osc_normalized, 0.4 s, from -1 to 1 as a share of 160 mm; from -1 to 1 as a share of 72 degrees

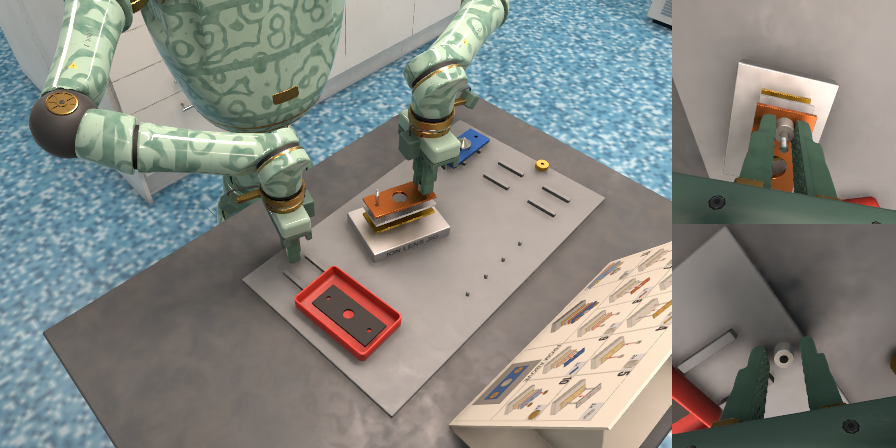R 455 -172 904, -1 0 -100, -99 16 1, 27. L 519 60 987, 0 1 -100, 99 -15 0, 15. Base. Camera 1038 -434 1668, -57 35 -74, 54 84 -2

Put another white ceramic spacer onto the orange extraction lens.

[0.001, 0.000, 0.003, 0.000, 0.000, 0.000, 0.79, -0.004, -0.001, -0.001, 0.000, 0.000, 0.000, 0.52, 0.000, 0.000, 0.000]
